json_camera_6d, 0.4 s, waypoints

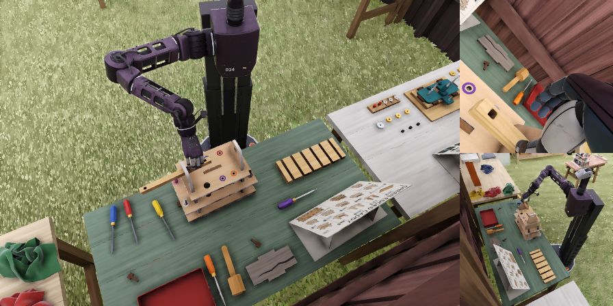R -125 23 1065, -13 54 83, 45 78 -44, 39, tips 12 13 104, 18 65 105, 3 64 105, -11 65 102, -23 67 92. Base. Camera 1300, 1 -50 -87
{"arm": {"position": [-0.125, 0.023, 1.065], "rotation": [0.886, -0.315, 0.339, 0.445, 0.780, -0.440], "gripper": 0.039, "thumb": [0.012, 0.013, 0.104], "index": [0.018, 0.065, 0.105], "middle": [0.003, 0.064, 0.105], "ring": [-0.011, 0.065, 0.102], "little": [-0.023, 0.067, 0.092]}, "base": [0.000, 0.000, 0.000]}

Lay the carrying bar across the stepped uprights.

{"arm": {"position": [-0.126, 0.023, 1.065], "rotation": [0.886, -0.317, 0.337, 0.446, 0.779, -0.440], "gripper": 0.042, "thumb": [0.012, 0.011, 0.105], "index": [0.018, 0.069, 0.106], "middle": [0.003, 0.067, 0.105], "ring": [-0.011, 0.063, 0.101], "little": [-0.023, 0.067, 0.092]}, "base": [0.000, 0.000, 0.000]}
